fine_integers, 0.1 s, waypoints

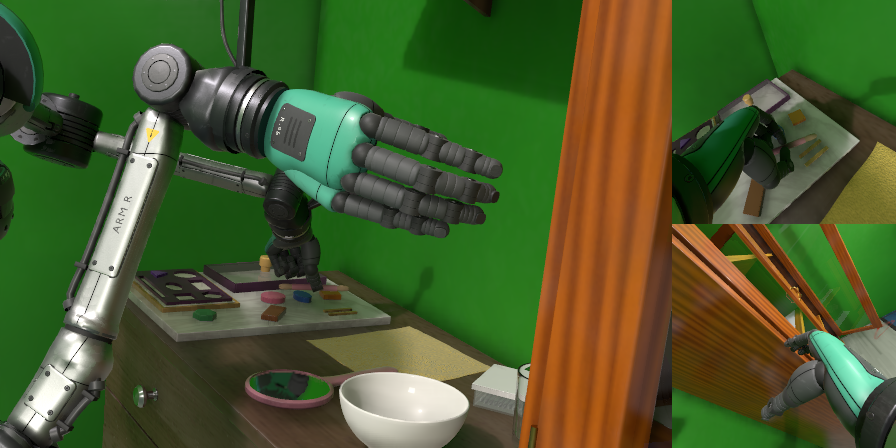R 487 -360 1190, 98 5 -18, 4 -100 -3, 96, tips 15 -12 123, 21 106 124, 4 106 125, -13 107 122, -28 104 102. L 544 511 826, 35 3 -94, 6 -100 -1, 0, tips 18 -35 106, 19 -55 108, 6 -44 63, -10 -43 56, -22 -42 51. Base. Camera 260 -1123 1312, 18 96 -22, 98 -16 10
48666,-36009,119021,-23778,-243,-19758,9600,1493,-1203,12306,2112,10565,12424,394,10633,12532,-1255,10669,12163,-2815,10436,10223,54375,51059,82556,-30749,-939,-5530,0,1776,-3525,10613,1878,-5544,10795,636,-4440,6347,-997,-4315,5623,-2219,-4177,5085,0,0,0

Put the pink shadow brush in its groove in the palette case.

48661,-36040,118992,-23785,-231,-19754,9600,1492,-1200,12307,2112,10562,12425,393,10631,12533,-1256,10666,12164,-2815,10434,10224,49761,51745,83291,-31072,2689,-5518,0,1877,-4325,10215,2067,-4837,10412,636,-4538,6249,-1006,-4340,5620,-2168,-4138,5142,-3,-48,-10
